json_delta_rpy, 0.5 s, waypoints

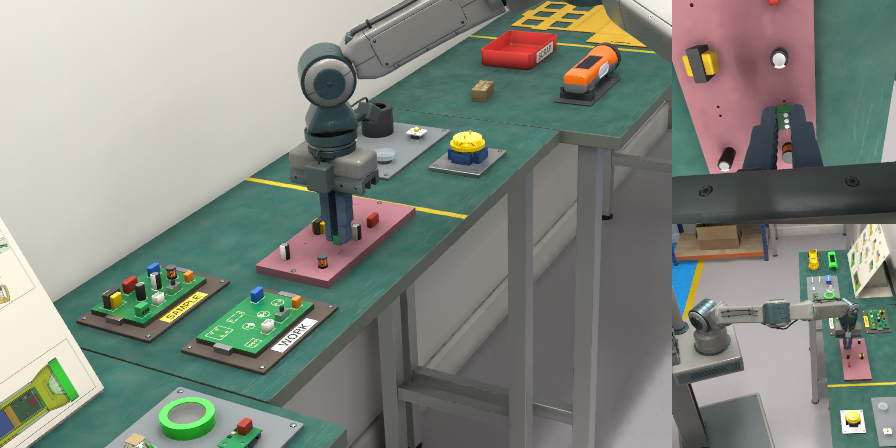R 638 -159 43, 0 -1 -100, -96 27 -1, 10. Camera 228 1155 700, 27 -86 -42, -96 -27 -7

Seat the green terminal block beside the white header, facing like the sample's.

{"arm": {"position": {"x": 8.0, "y": 51.4, "z": 22.8}, "rotation": {"roll": 0.5, "pitch": -0.1, "yaw": -41.3}, "grip": 0.00}}
